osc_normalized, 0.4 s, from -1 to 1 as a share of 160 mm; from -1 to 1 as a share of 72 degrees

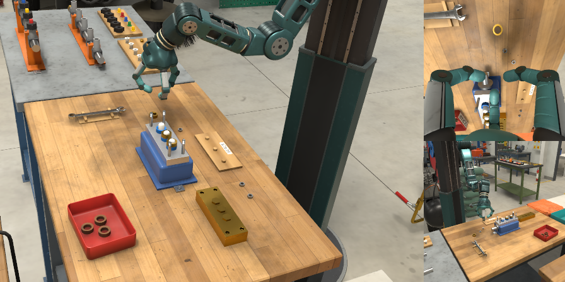R 434 -306 124, 0 0 -100, -42 91 0, 36, tips 0 -26 137, 23 13 136, -23 13 136. Base. Camera 1417 469 807, -72 -43 -55, -56 82 9

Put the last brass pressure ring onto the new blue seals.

[-0.269, -0.308, -0.369, -0.002, 0.001, -0.010, 0.51, 0.000, 0.000, 0.000, 0.000, 0.000, 0.000, 0.000, 0.000, 0.000, 0.000, 0.000, 0.000]
